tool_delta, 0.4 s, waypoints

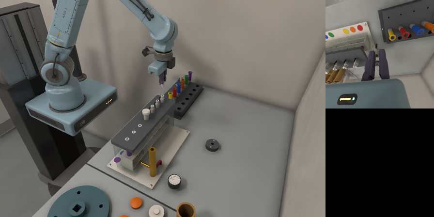R 4 460 776, 0 100 0, 48 0 88, 10. Camera 1464, 0 62 79, 100 0 0

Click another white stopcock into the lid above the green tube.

R474363466500500500490
